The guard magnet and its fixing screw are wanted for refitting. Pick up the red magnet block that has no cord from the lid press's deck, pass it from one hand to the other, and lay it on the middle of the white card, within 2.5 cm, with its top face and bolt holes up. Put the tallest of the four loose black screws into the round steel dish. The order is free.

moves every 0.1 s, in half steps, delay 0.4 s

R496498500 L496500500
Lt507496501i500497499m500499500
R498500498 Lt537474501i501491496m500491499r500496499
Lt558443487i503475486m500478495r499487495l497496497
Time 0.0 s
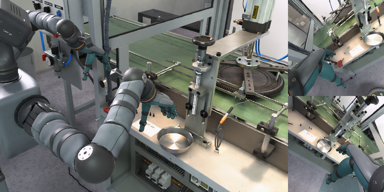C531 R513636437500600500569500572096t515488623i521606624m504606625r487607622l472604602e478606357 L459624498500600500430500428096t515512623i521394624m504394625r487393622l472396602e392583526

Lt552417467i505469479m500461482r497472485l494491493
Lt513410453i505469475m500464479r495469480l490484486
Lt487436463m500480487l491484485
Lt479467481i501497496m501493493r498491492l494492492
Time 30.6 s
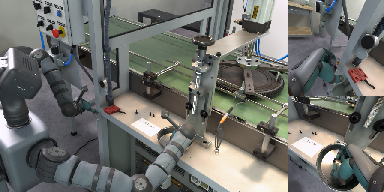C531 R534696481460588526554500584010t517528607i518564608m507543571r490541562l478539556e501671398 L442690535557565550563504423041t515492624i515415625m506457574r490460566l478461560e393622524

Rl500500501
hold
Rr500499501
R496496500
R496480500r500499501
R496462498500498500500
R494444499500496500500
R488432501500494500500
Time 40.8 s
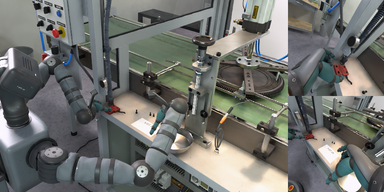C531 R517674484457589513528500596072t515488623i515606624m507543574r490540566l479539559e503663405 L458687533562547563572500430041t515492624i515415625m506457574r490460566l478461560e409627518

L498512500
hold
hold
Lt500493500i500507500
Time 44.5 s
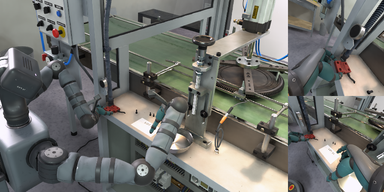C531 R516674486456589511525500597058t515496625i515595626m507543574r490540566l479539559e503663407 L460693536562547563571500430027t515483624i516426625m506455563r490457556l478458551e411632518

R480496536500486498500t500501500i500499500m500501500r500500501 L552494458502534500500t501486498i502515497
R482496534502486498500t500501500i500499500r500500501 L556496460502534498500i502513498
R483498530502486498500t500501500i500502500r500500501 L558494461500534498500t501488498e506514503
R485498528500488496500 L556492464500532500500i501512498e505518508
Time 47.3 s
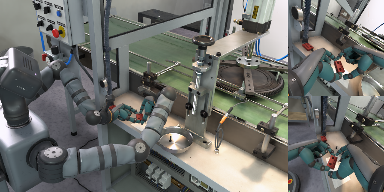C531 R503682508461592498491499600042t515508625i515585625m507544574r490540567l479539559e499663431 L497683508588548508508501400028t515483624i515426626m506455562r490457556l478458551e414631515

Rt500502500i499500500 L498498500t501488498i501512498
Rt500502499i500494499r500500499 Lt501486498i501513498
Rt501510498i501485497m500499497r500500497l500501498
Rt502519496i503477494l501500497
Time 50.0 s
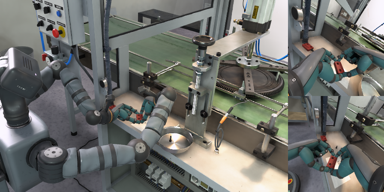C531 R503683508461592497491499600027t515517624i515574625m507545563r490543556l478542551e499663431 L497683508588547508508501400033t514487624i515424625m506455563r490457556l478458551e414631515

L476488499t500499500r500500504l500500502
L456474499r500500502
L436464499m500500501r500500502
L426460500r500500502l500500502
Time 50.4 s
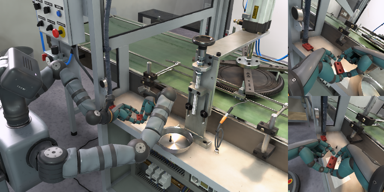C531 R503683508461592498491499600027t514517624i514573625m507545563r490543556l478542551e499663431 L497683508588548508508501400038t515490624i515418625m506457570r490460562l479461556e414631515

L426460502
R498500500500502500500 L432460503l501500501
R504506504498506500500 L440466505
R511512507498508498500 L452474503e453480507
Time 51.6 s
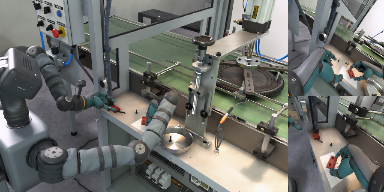C531 R510688510460592502504500600027t515517624i514573625m507545563r490543556l478542551e499665431 L471668509588548508508500400037t515489624i515418625m506457574r490460566l479460559e392618522

R498514500
R498526502t500514498i503486497
R498526502
R498520500t500510499i502490499
R498510498t500503500i499497500
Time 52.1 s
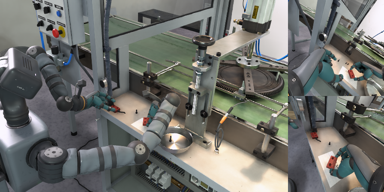C531 R510689510460592502505500600027t515517624i514573625m507545563r490543556l478542551e499666430 L471668509588548508508500400037t515489624i515418625m506457574r490460566l479460559e392618522

Rt501500500i499501500
Rt501499500i499501500
Rt501498500i500502500
Rt500497500i499502500
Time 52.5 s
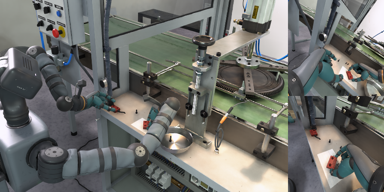C531 R511694510460592502505500600028t514516624i516573625m507545563r490543556l478542551e499668430 L471668509588548508508500400037t515489624i515418625m506457574r490460566l479460559e392618522

Rt500494500i500507500m500500502r500499501l500499501
Rt500492500i500510500m500499506r500499502
Rt501495500m500498507r500498506l501498505
Rm500499507r500499504l501499504
Rm500500505r500499507l501498504
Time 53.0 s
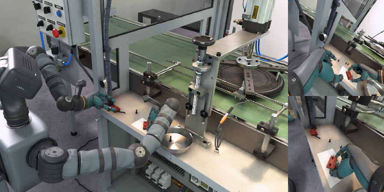C531 R511695510460592502505500600031t515514624i515576626m507545563r490543556l478542551e499668430 L471668509588548508508500400037t515489624i515418625m506457574r490460566l479460559e392618522

Rm500501504r500499505l500500504
Rl500500504
hold
Rr500500501
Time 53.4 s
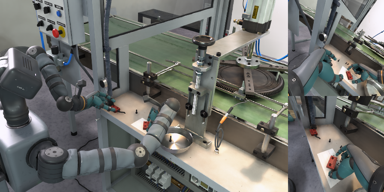C531 R511695510460592502505500600042t515508624i514586626m507543570r490541560l479540555e499668430 L471668509588548508508500400037t515489624i515418625m506457574r490460566l479460559e392618522

R498496498
R496480496
R495460490e506472499
R492444481e507472487
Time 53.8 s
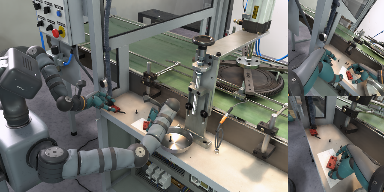C531 R511695510460592502505500600043t515507624i514586626m507544574r490540565l478539559e499668430 L471668509588548508508500400037t515489624i515418625m506457574r490460566l479460559e392618522

R487436471
R484438466
R484442466
R484454468
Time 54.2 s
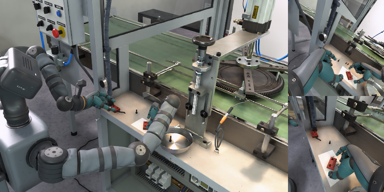C531 R511689509460592502505500600043t515507624i514586626m507544574r490540566l478539559e499665429 L471668509588547508508500400037t515489624i515418625m506457574r490460566l479460559e392618522

R487462471
R492478483
R495492494
hold
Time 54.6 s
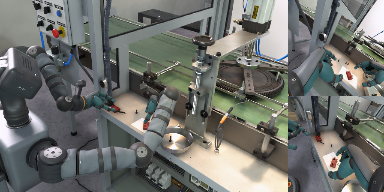C531 R508676502461592503506500600043t515507624i514586626m507544574r490540566l478539559e501661424 L471668509588548508508500400037t515489624i515418625m506457574r490460566l479460559e392618522

R496500500
hold
hold
hold
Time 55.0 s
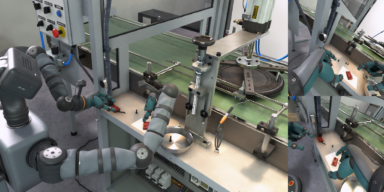C531 R507672499460592502505500600043t515507624i514586626m507544574r490540566l478539559e502660421 L471668509588548508508500400037t515489624i515418625m506457574r490460566l479460559e392618522

hold
hold
hold
hold
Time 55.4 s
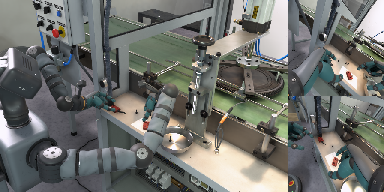C531 R506672499460592502505500600043t515507624i514586626m507544574r490540566l478539559e502660421 L471668509588548508508500400037t515489624i515418625m506457574r490460566l479460559e392618522

hold
hold
hold
hold
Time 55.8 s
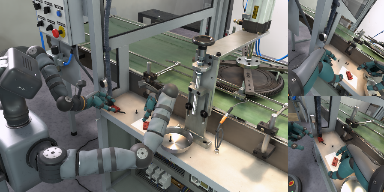C531 R506672499460592502505500600043t515507624i514586626m507544574r490540566l478539559e502660421 L471668509588548508508500400037t515489624i515418625m506457574r490460566l479460559e392618522

done
